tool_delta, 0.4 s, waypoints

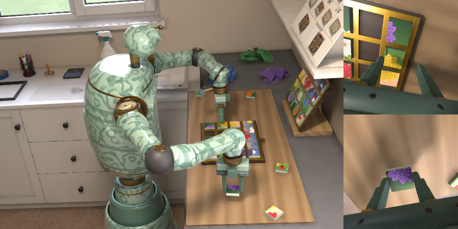R 139 1033 1235, 0 100 0, 99 0 -16, 46. L 145 1025 1749, 0 100 -1, 5 1 100, 64. Base. Camera 1099, -4 50 87, 100 8 0

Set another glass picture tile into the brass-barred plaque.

R641461491500499496498 L532608498500501502500 B500500500
